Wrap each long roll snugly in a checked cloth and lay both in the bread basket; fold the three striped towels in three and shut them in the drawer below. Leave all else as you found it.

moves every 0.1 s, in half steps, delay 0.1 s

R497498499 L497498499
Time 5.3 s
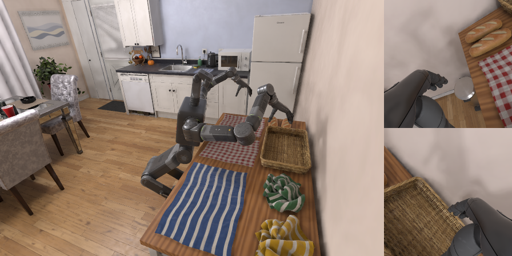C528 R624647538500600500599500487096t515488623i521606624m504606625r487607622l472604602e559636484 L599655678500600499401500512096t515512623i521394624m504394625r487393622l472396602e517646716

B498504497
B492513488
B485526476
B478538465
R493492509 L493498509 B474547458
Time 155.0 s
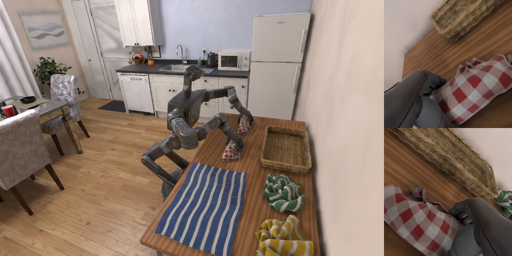C528 R559695543500600500590500457072t516492624i521579625m504577625r487575622l472590609e486642491 L592695623500600500408500538073t516496625i521400626m503414626r488413622l472410609e574657712

R496498502
hold
Lr500499500
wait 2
R498494501 L496494502r500501500
R498488501 L496490502r500501500
R498482501 L498484501
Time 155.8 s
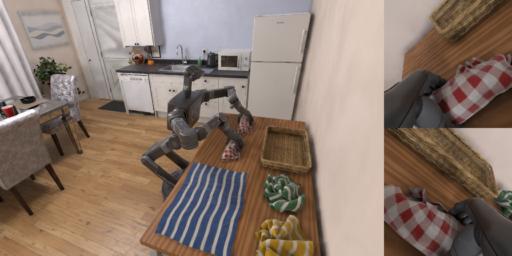C528 R558694543500600500590500457072t516492624i521579625m504578625r487575622l472590609e486642491 L592694624500600500408500538073t516495625i521400626m503414626r488414622l472410609e574656712

R498480501e498484501 L500480500
R498480501 L498478501r500499500
R498478501 L498478501
R498478501 L498476501
R498478501 L498478501r500501500
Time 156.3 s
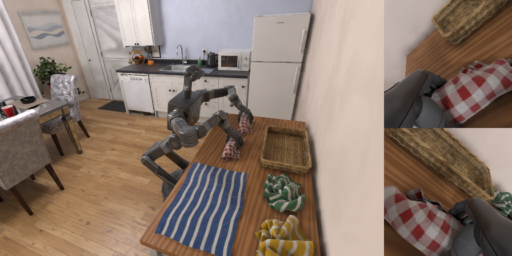C528 R558689543500600500590500457072t516492624i521579625m504578625r487575622l472590609e486639491 L592689624500600500408500538073t516495625i521400626m503414626r488413622l472410609e575655712

R498480501 L497480499
R498482501 L497482499
R500486500 L498484501r500499500
R500488500 L499488503
hold
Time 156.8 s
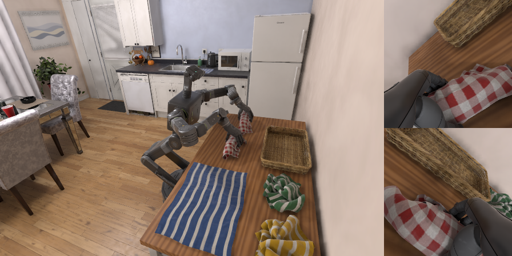C528 R558686543500600500590500457072t516492624i521579625m504578625r487575622l472590609e486638491 L592686624500600500408500539072t516495625i521400626m503414626r488413622l472410609e575653711

L498496501r500501500
Lr500501500
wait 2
Lr500499500
hold
L498502501
L498508501r500501500
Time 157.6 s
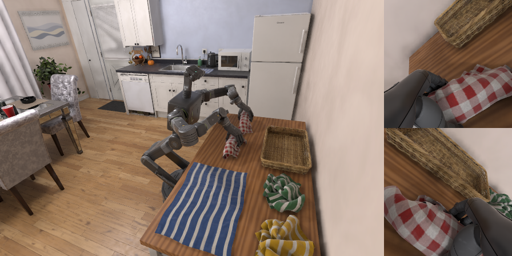C528 R558686543500600500590500457072t516492624i521579625m504578625r487575622l472590609e486638491 L592686624500600500408500538072t516495625i521400626m503414626r488413622l472410609e575653711

L498516501
L498518501
L498520501r500499500
L498520501
L498518501
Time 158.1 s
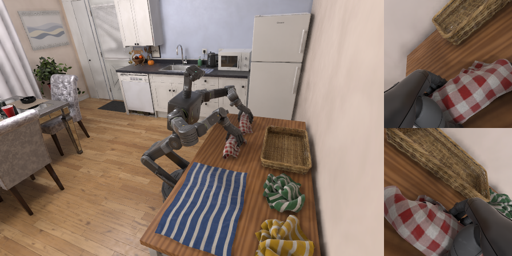C528 R558686543500600500590500457072t516492624i521579625m504578625r487575622l472590609e486638491 L592691624500600500408500538072t516495625i521400626m503414626r488413622l472410609e575656712

L498516501r500501500
L498514501r500501500
L498510501
hold
Lr500499500
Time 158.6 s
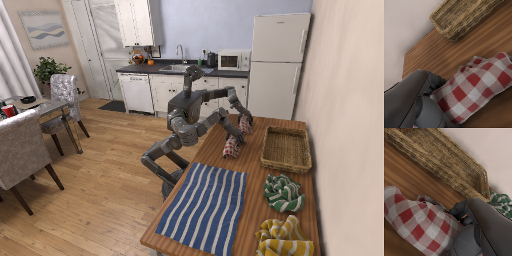C528 R558686543500600500590500457072t516492624i521579625m504578625r487575622l472590609e486638491 L592694624500600500408500538073t516495625i521400626m503414626r488414622l472410609e574657712

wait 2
Lt499494500m501505499r500499500l500499500
Lt499502501i500499500m501497500r500493500l500495498
Lt499511500i500498499m501487499r500487500l500492496
Lt499513499m500484499r500486500l500489495
Ll500493497
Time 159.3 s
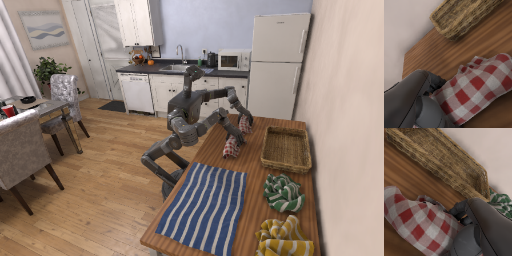C528 R558686543500600500590500457072t516492624i521579625m504578625r487575622l472590609e486638491 L592694624500600500408500538086t515504625i520402627m504403625r488401622l473404607e574657712

Ll499494497
hold
hold
hold
L496498495
L494498492e505494487
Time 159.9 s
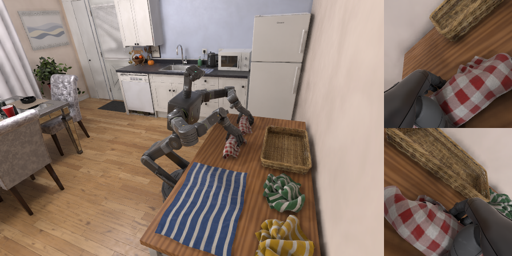C528 R558686543500600500590500457072t516492624i521579625m504578625r487575622l472590609e486638491 L592694623500600500408500538093t515508624i520403627m504398625r488398622l472400605e574657712

L493498488e507494486
L493498490
L495498493
hold
hold
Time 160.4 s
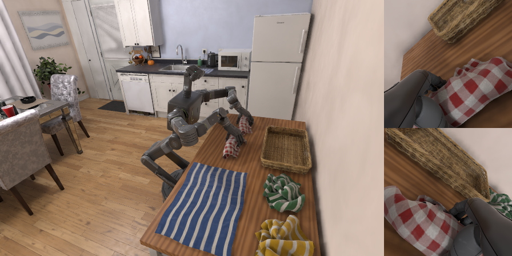C528 R558686543500600500590500457072t516492624i521579625m504578625r487575622l472590609e486638491 L591694621500600500408500538093t515508624i520403627m504398625r488398622l472400605e576657709

hold
L496498502t500494500i501498498m500506500r500504500l500505502
L496498502500498500500
Lt500494500m500506500l500505502
L498498501500498500500t500494500m500506500r500504500l500506502
L498498501500496500500t500494500i500496498m500506500l499505501
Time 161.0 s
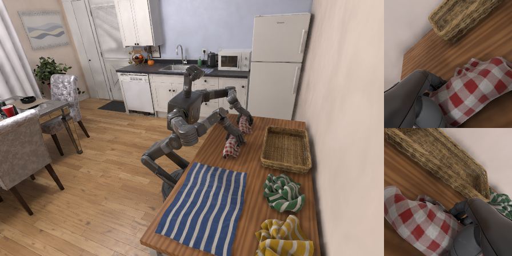C528 R558686543500600500590500457072t516492624i521579625m504578625r487575622l472590609e486638491 L591694621500600500407500537081t515501624i521405627m504405625r488402622l473411609e576657709

Lt500494500i500495498m500506500r500504500l499503500
Lt500494500i500492497m500505500r500504500l499500499
L496498502500498500500t500494500m500505500r500504500l499498498
Lt500494500m500505500r500504500
L496498502500496500500r500504500
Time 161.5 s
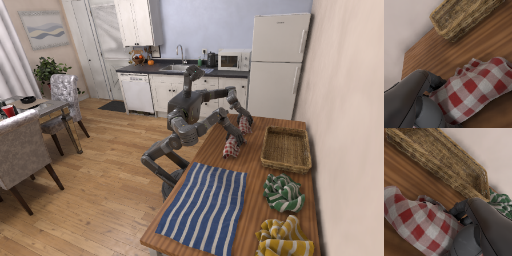C528 R558686543500600500590500457072t516492624i521579625m504578625r487575622l472590609e486638491 L591694621500600500406500535074t515495624i521401626m504410625r488408622l473416610e576657709

Lt500494500m500501500r500504500l500503499
Lt500495500i500497499r500499500l500492499
L498498501500498500500t500491500i500499500m500503500
Lt500490500i500501500m500504500
R498496501 L498498501500496500500t500490500
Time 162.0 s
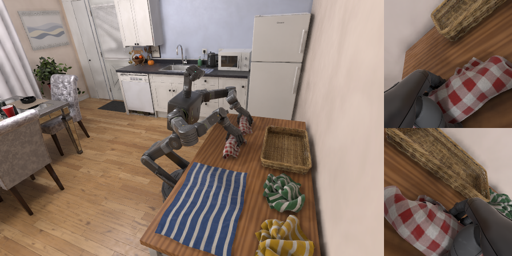C528 R558686543500600500590500457072t516492624i521579625m504578625r487575622l472590609e486638491 L590694621500600500406500533072t515492624i521401626m504408625r488409622l472407608e576657708

Lm501506500
Lt500491500r500501500l500501500
hold
hold
L498494501
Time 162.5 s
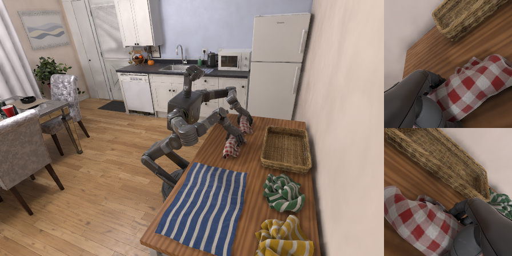C528 R558685543500600500590500457072t516492624i521579625m504578625r487575622l472590609e486638491 L590694621500600500405500532070t516490624i521402626m504407625r488410622l472408608e577657708

L498488501
L498480501
L498476501
L498474501
L498474501
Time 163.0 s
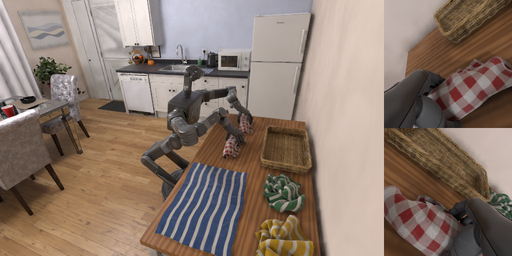C528 R558685543500600500590500457072t516492624i521579625m504578625r487575622l472590609e486638491 L590690621500600500405500532069t516489625i521402626m504407625r488410622l472408608e577655707

L498474501
L498478501
L498482501
L498486501
hold
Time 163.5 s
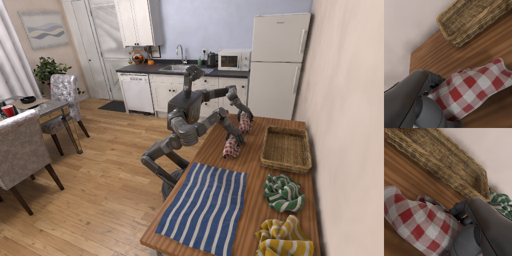C528 R558685543500600500590500457072t516492624i521579625m504578625r487576622l472590609e486638491 L590686621500600500405500532069t516489625i521402626m504407625r488410622l472408608e577653707

hold
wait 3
B501499500
B501498500
B502497500
L497496499 B503495500
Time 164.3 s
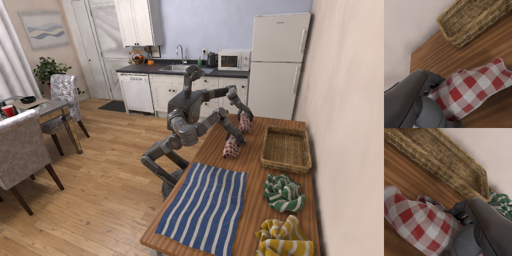C528 R559685542500600500590500457072t516492624i521579625m504578625r487576622l472590609e486638491 L591686621500600500405500532069t516489625i521402626m504407625r488410622l472408608e577653706

B504494500
B505493499
B505493499
B505492500
B505491500
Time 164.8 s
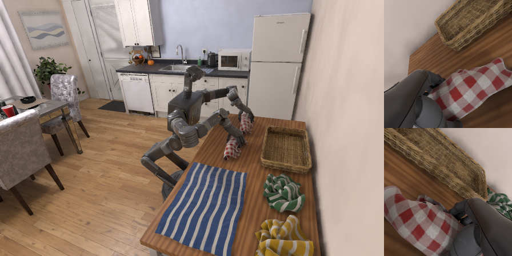C528 R559686538500600500590500456072t516492624i521579625m504578625r487576622l472590609e486638486 L591686616500600500405500532069t516489625i521402626m504407625r488410622l472408608e579653701

B506491500
B506492499
R498498501 B505492500
B505492500
B505493500
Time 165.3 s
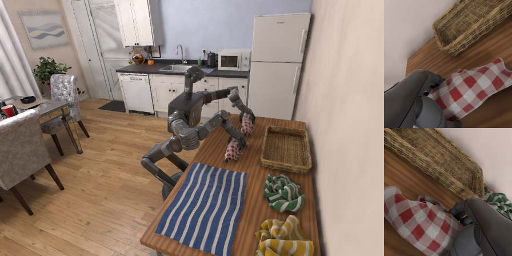C528 R560686532500600500590500456072t516492624i521579625m504578625r487576622l472590609e487638481 L592686611500600500405500532069t516489625i521402626m504407625r488410622l472408608e580653696

B504494499
B503494499
B503495500
B502497500
hold
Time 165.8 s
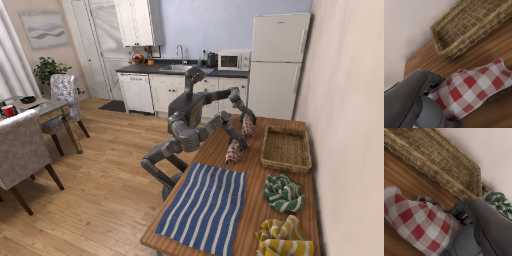C528 R561686529500600500590500456072t516492624i521579625m504578625r487576622l472590609e488638478 L593685607500600500405500532069t516489625i521402626m504407625r488410622l472408608e580653692

hold
B501499500
B502497500
B503496500
B503495500
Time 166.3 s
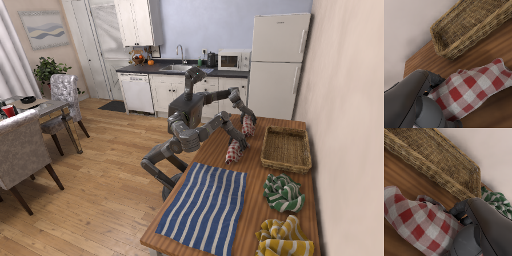C528 R561685528500600500590500456072t516492624i521579625m504578625r487576622l472590609e488638476 L593686606500600500405500532069t516489625i521402626m504407625r488410622l472408608e581653691

B504494500
B504493500
B505493500
B505492500
B506492499
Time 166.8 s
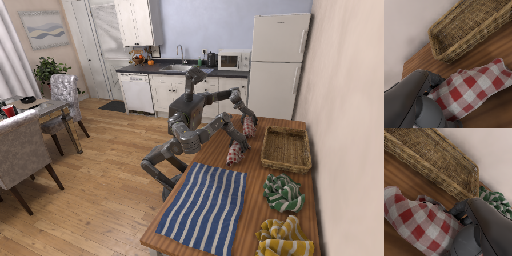C528 R562686524500600500590500456072t516492624i521579625m504578625r487576622l472590609e489638472 L594686602500600500405500532069t516489625i521402626m504407625r488410622l472408608e581653687

B506491499
B506491500
B505492500
B505492500
B504493499
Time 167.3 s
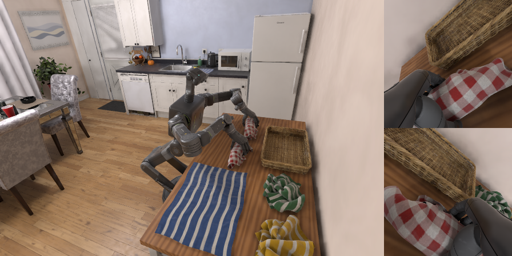C528 R563686518500600500590500456072t516492624i521579625m504578625r487576622l472590609e490638467 L595686596500600500405500533069t516489625i521402626m504407625r488410622l472408608e583653681

B504494500
B504495500
L499498503 B503495500
B502496499
hold
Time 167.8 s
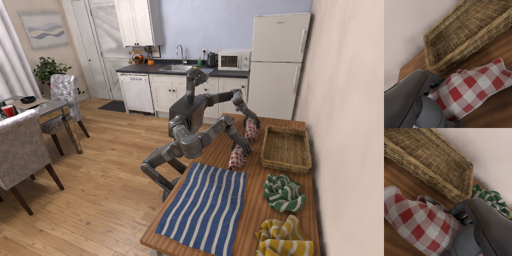C528 R563686514500600500590500456072t516492624i521579625m504578625r487576622l472590609e490638463 L596686593500600500405500533069t516489625i521402626m504407625r488410622l472408608e583653678

hold
B501499500
B503496500
B504494500
B505493500
